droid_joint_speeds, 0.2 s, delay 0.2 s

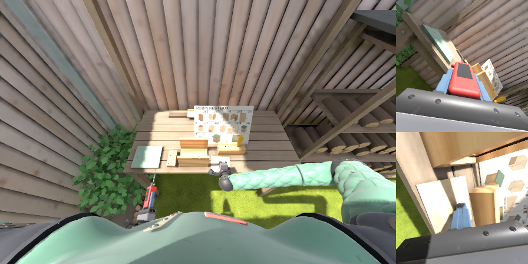R joints 41 46 -106 116 -27 -76 19, 529 -157 781, 82 0 -57, 57 0 82, 0. L joints 7 57 -96 117 -87 -92 -15, 308 268 838, 100 1 1, 0 -71 71, 42. Torso joints 892. Base. Head 0 52. Camera 133 1 1644, 61 0 -79, 0 -100 0

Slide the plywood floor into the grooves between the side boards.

[0.00, -0.01, 0.00, -0.03, 0.00, 0.01, 0.00, 1.00, 0.00, 0.00, 0.00, 0.00, 0.00, 0.00, 0.00, 0.71, 0.000, 0.000, 0.000, 0.00, 0.00, 0.00]
